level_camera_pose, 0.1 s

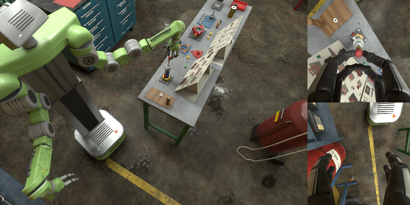R -458 1046 17, 0 100 0, 65 0 76, 126, tips 18 -74 147, 18 74 147, -18 74 147, -18 -74 147. L 167 971 912, -1 100 1, -36 -2 93, 13, tips 18 14 146, 18 -15 146, -18 -6 144, -18 4 143. Base. Camera 1261, 3 88 47, 100 -3 0
R385761254500600500565500576126t500500500i500500500m500500500r500500500 L542743478499600501464498593013t500500500i500500500m500500500r500500500 B500500500

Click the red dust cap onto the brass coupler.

L542745478499600501464498593000t500476487i502535480m500526484r500474483
